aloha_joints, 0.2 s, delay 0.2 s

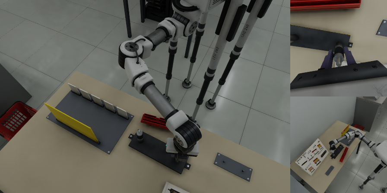R joints -2 99 -95 85 -80 86 42, 655 400 84, 0 -1 -100, -69 73 -1, 35. Torso joints 558. Base. Camera 882 501 869, -33 -43 -84, -76 64 -3
[-0.033, 1.733, -1.666, 1.480, -1.399, 1.506, 0.741, 0.32, 0.558, 0.000, 0.000, 0.000]

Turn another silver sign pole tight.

[-0.028, 1.701, -1.629, 1.484, -1.436, 1.534, -0.229, 0.32, 0.558, 0.000, 0.000, 0.000]
